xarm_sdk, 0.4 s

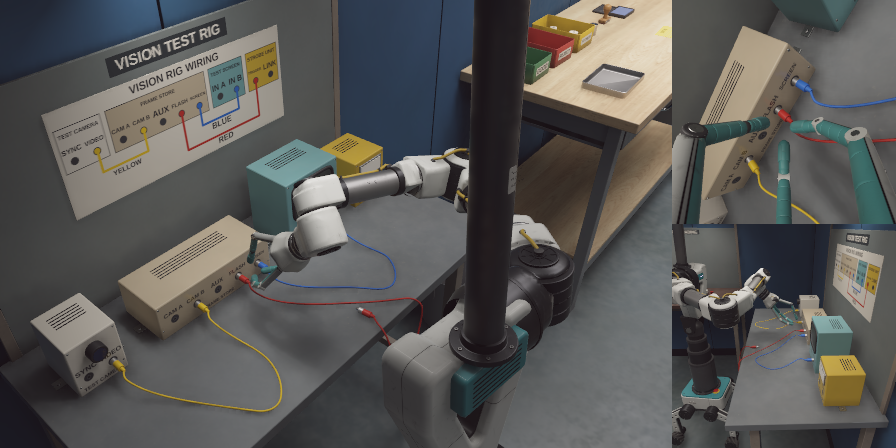R 606 -33 99, 69 9 -71, -71 -9 -70, 25, tips 0 -26 199, 13 8 199, -14 8 199. Base. Camera -301 505 1010, 61 -51 -60, -66 -75 -2
arm.set_servo_cartesian([606.1, -33.3, 98.8, -135.6, -0.1, -82.7])
arm.set_gripper_position(124)
arm.move_thumb(0.0, -26.4, 199.3)
arm.move_index(13.2, 7.7, 199.5)
arm.move_middle(-13.5, 7.9, 199.1)
base.move(0.0, 0.0, 0.0)

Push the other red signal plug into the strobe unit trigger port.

arm.set_servo_cartesian([592.9, -34.7, 112.5, -135.7, -0.3, -82.8])
arm.move_thumb(0.0, -26.6, 199.4)
arm.move_index(13.4, 7.8, 199.4)
arm.move_middle(-13.5, 7.7, 199.1)
base.move(0.0, -0.2, 0.0)
